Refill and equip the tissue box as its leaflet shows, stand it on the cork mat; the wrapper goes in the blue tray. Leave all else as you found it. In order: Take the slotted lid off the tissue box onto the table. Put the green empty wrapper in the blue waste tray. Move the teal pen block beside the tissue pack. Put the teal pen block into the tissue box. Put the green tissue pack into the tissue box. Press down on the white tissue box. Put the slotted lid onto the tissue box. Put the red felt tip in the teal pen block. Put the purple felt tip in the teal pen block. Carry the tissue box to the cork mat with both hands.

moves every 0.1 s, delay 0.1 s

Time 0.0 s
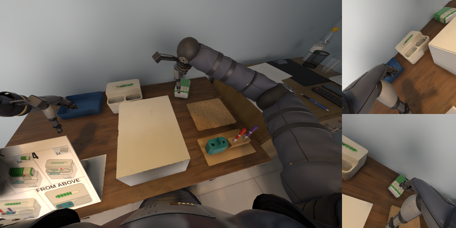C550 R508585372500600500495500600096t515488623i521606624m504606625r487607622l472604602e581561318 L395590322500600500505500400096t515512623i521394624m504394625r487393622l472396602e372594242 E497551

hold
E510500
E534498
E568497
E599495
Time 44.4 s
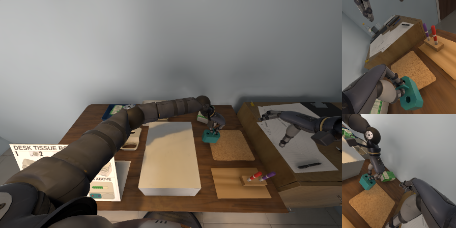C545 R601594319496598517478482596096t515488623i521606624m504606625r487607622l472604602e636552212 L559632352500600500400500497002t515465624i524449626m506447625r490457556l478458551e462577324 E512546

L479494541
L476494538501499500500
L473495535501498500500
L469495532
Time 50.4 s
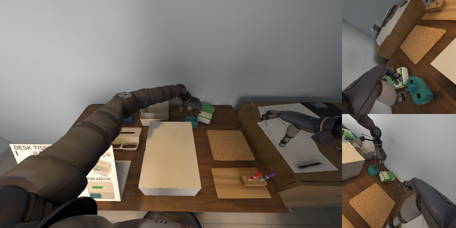C545 R601594319496598517478482596096t515488623i521606624m504606625r487607622l472604602e636552213 L537635387502597525400499509027t515474624i523433625m506433625r490460566l479461560e457566328 E512546

L498517495
L499520502500500499500
L501521505
L501520505
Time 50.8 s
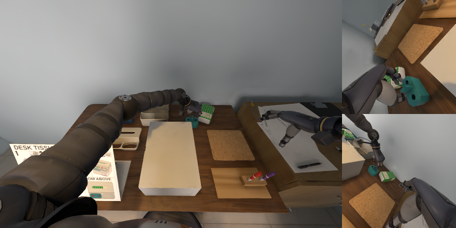C545 R602594319496598517478482596096t515488623i521606624m504606625r487607622l472604602e637552213 L537643386502597526400500509027t515474624i523433625m506433625r490460566l479461560e459572326 E512546

L501512503
L500504501
hold
hold
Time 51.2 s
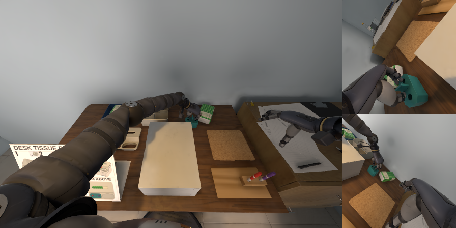C545 R601594319496598517478482596096t515488623i521606624m504606625r487607622l472604602e636552213 L538647387503597526400500509027t515474624i523433625m506433625r490460566l479461560e462575325 E512546

Lt500496500i500504500m500503500
Lt500495500i500505500m500504500
Lt500495500m500504500
Lt500496500i500505500m500504500
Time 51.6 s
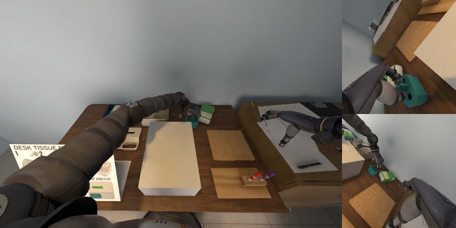C545 R601594319496598517478482596096t515488623i521606624m504606625r487607622l472604602e636552213 L538647387502597526400500509020t515471624i523436625m506436625r490460566l479461560e462575325 E512546

Lt500496500i500505500m500504500
Lt500496500i500505500m500504500
Lt500496500i500505500m500504500
Lt500496500i500505500m500504500
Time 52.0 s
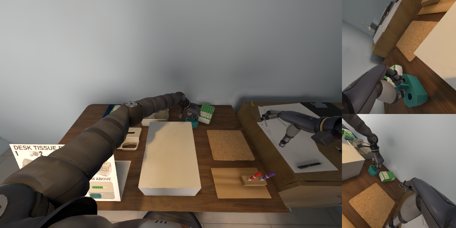C545 R601594319496598517478482596096t515488623i521606624m504606625r487607622l472604602e636552213 L538647387502597526400500509010t515466624i523442625m506440625r490460566l479461560e462575325 E512546

Lt500496500i500505500m500504500
Lt500496500i500506500m500504500
Lt500501500i500501499m500504500
Lm500505500
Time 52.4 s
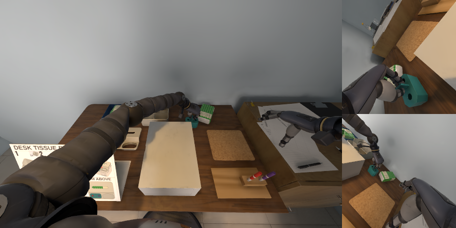C545 R601594319496598517478482596096t515488623i521606624m504606625r487607622l472604602e636552213 L538647387503596526400500509004t515464625i524446627m506445625r490460566l479461560e462575325 E512546

Lt500494498i499505498m500501499
Lt501486496i499508498m500502498r500500498l500500498
Lt502480494i498511498m500504497r500500497
Lt502480493i497511497m500506497l501500497
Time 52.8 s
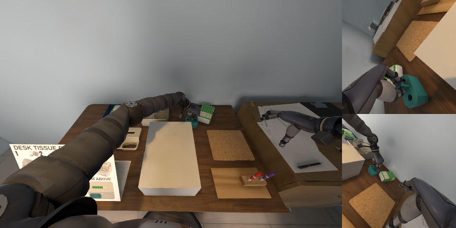C545 R601594319496598517478482596096t515488623i521606624m504606625r487607622l472604602e636552213 L538647387502596526400500509002t515463625i524447626m506446625r490460565l479461559e462575325 E512546

Li497511496m499507496r500500497
Lr500500497l501499497
hold
Lt504480493i498508497r500500497l500500498
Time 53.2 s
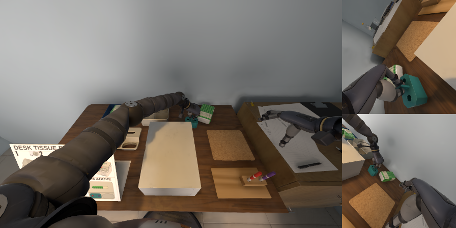C545 R601594319496598517478482596096t515488623i521606624m504606625r487607622l472604602e636552213 L538647387503597526400500509001t514464625i524451625m506446625r491460561l479460555e462575325 E512546

Li498506497m500506497l500500498
L500498500r499500497l500500498
L498487500e493487505
L493474501t505480493r500499498l500499498
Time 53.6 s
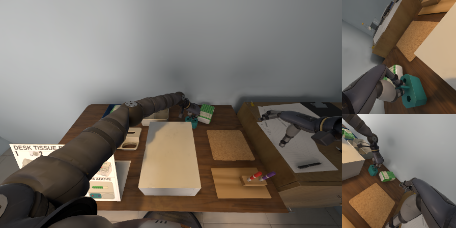C545 R601594319496598517478482596096t515488623i521606624m504606625r487607622l472604602e636552213 L538647387502597526400500509001t514464625i524451625m506446625r490460558l479460553e461573326 E512546

L479468502501498500500
L465471501500496500500
L455473502500495500500i498507497r499499499l500499499
L452475502500495500500e450476501
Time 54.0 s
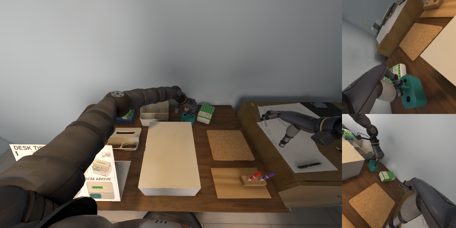C545 R601594319495598517478482596096t515488623i521606624m504606625r487607622l472604602e636552213 L527634388501596527400500505001t514464625i524451625m506446625r491459557l479459551e443562329 E512546

L451477503499495500500e455476498
L451478503499494500500t506479492r500498499
L450481502500494500500
L449484502500495500500
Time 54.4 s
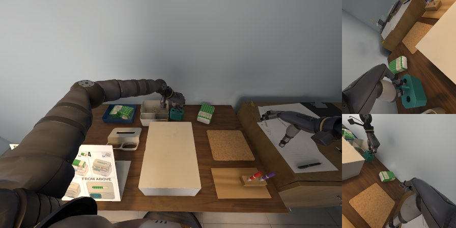C545 R601594319495598517478482596096t515488623i521606624m504606625r487607622l472604602e636552212 L506625389499596527400500496001t514464625i524451625m506446625r490457556l478458551e423553327 E512546

Re500500499 L448487503499495500500e462490487
L448491504499494500500e465492486
L448494504500494500500e466496484
L447498503500494501500e468498483
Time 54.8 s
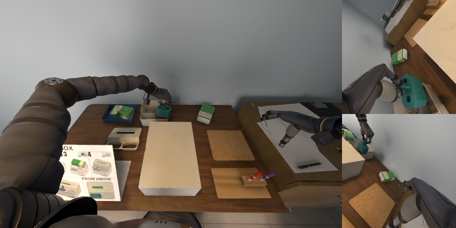C545 R602594319496598517478482596096t515488623i521606624m504606625r487607622l472604602e637552212 L486620390498596527401500489001t514464625i524451625m506446625r490457555l478458551e411551323 E512546

L446499503500494501500e470502483
L449501503500494500500e473501482
L463511502500496500500t507479493i497507497
L480518501500498500500
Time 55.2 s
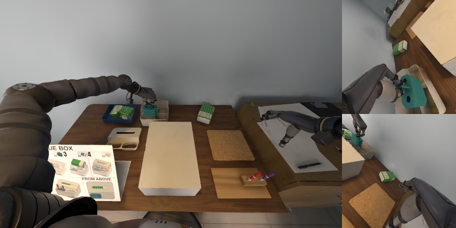C545 R602594319496598517478482596096t515488623i521606624m504606625r487607622l472604602e637552213 L461620392495596527402500479001t514464625i524451625m506446625r490457555l478458551e396551314 E512546

L492514500
hold
hold
hold
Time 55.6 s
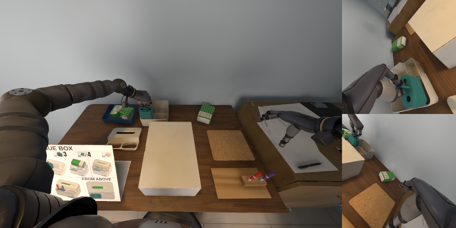C545 R601594319496598517478482596096t515488623i521606624m504606625r487607622l472604602e636552212 L458625392494596526402500479001t514464625i524451625m506446625r490457555l478458551e395553314 E512546

L500500500
hold
L501501500500499499500
L501501499500498498500
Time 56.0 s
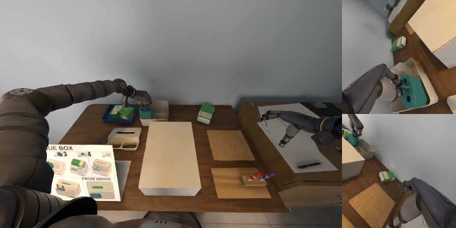C545 R601594319496598517478482596096t515488623i521606624m504606625r487607622l472604602e636552212 L458625392494596527402500479001t514464625i524451625m506446625r490457555l478458551e395553314 E512546

L500506499500498498500t508479492i497508497m499506498
L500512499
L500513499
hold
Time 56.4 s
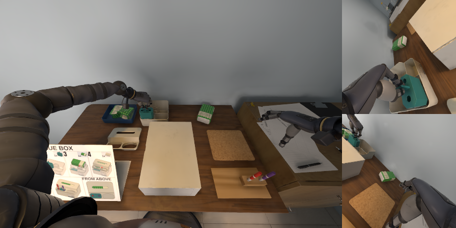C545 R602594319496598517478482596096t515488623i521606624m504606625r487607622l472604602e636552213 L458629392496596526403502477001t515464625i523449626m506446625r490457555l478458551e396556314 E512546

hold
hold
hold
hold
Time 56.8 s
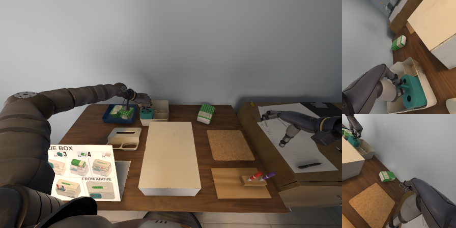C545 R601594319496598517478482596096t515488623i521606624m504606625r487607622l472604602e636552213 L458630392496596526403502477001t515464625i523449626m505446625r490457555l478458551e395556314 E512546

L499515501500502499500
L499531501500505499500
L499538500500506499500i498511496
L499534501500506499500e510523502
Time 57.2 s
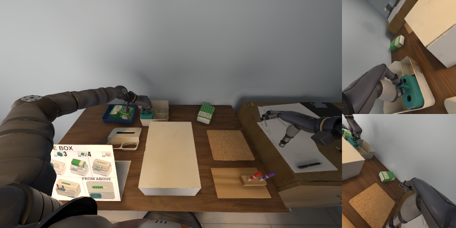C545 R601594319496598517478482596096t515488623i521606624m504606625r487607622l472604602e636552213 L458638392498596526402503481001t515464625i523449626m505446625r490457555l478458551e398564315 E512546

L499521500e507513502
L501507499e502504500
Le500500500
hold
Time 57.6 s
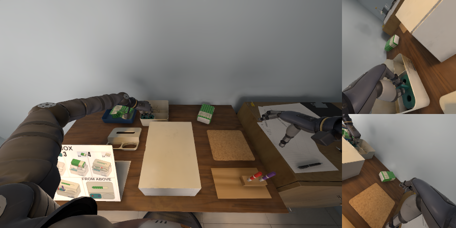C545 R601594319496598517478482596096t515488623i521606624m504606625r487607622l472604602e636552212 L458646392500597526401504485001t515464625i524449626m505446625r490457555l478458551e400568315 E512546

Lt505485495i498508497m500504498
L500501500t502495498i499503499m500501499
L500501500t500501500i500499500m500499500
L500499500t500502500i500498500m500498500
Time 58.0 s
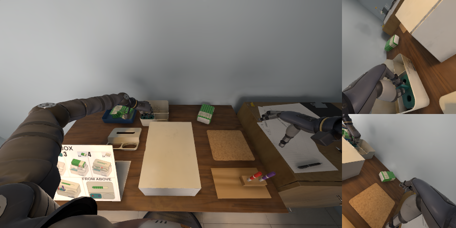C545 R602594319496598517478482596096t515488623i521606624m504606625r487607622l472604602e636552212 L458646392500596526401504485003t515465625i524449626m506446625r490457555l478458551e400568315 E512546

Lt501502500i501493501m500496500
L499498500t501503499i500493501m500495500
L499495500t501510499i500485499m500488500r500502504l500501504
L500483500t500509499i500483499l500501503
